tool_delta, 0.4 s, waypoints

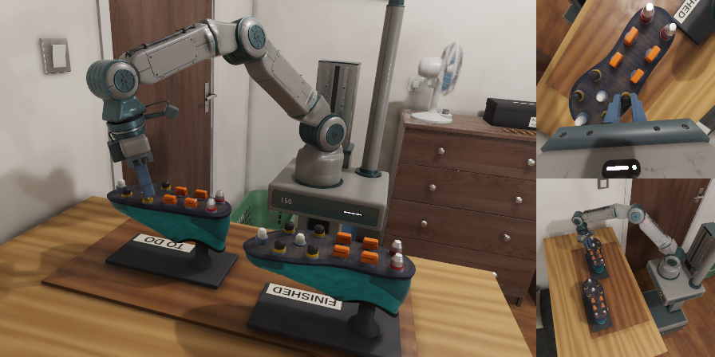R -230 315 728, 20 98 10, 44 0 -90, 17. Base. Camera 1334, 2 36 93, 100 -6 0

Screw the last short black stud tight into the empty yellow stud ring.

R499500506500500500483 B500500500
